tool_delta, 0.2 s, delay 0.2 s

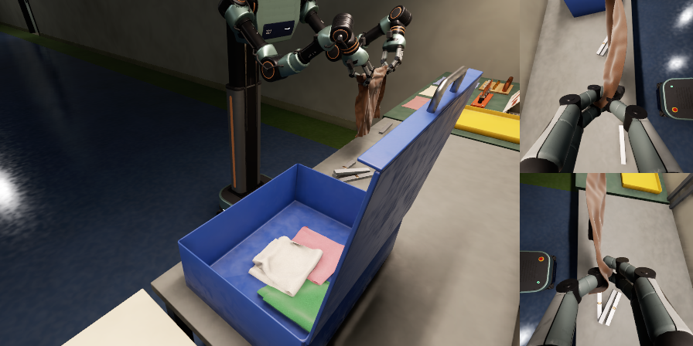R 390 313 1140, 55 78 30, 72 -25 -65, 0, tips 0 -1 143, 12 3 147, -12 3 148. L 533 313 1297, -25 78 -57, -72 25 65, 0, tips 0 -10 140, 12 2 144, -12 4 143. Base. Camera 1458, 0 54 84, 100 0 0

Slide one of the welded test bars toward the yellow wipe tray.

R505457512506501504500t500526481i500477485m500473484 L484543496494502496500t500484487i500517489m500516490 B500500500
